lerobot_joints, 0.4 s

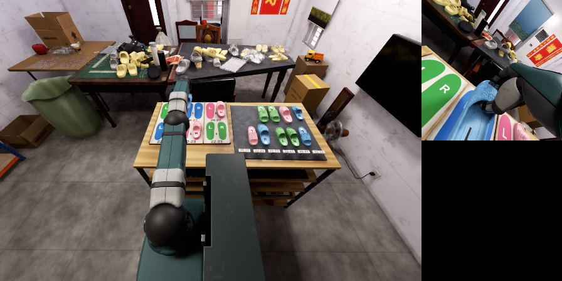R joints 88 75 25 34 2, 112 -838 125, 2 -16 -99, 2 -99 16, 39, tips 15 20 124, 21 74 126, 4 74 125. Torso joints 599. Base. Head -90 50. Camera -58 95 746, 0 -64 -77, -100 0 0
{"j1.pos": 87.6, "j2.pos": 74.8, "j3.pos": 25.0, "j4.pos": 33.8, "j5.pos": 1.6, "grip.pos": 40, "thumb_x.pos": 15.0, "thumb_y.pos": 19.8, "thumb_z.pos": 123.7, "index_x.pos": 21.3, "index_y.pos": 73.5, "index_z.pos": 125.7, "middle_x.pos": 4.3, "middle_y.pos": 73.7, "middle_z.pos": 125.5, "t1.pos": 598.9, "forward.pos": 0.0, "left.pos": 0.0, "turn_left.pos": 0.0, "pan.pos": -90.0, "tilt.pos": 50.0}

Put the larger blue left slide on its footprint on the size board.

{"j1.pos": 87.6, "j2.pos": 74.7, "j3.pos": 25.1, "j4.pos": 33.8, "j5.pos": 1.7, "grip.pos": 25, "thumb_x.pos": 15.7, "thumb_y.pos": 28.0, "thumb_z.pos": 123.0, "index_x.pos": 21.0, "index_y.pos": 65.1, "index_z.pos": 124.3, "middle_x.pos": 4.4, "middle_y.pos": 68.3, "middle_z.pos": 124.1, "t1.pos": 598.9, "forward.pos": 22.2, "left.pos": 0.0, "turn_left.pos": 0.0, "pan.pos": -89.9, "tilt.pos": 50.0}
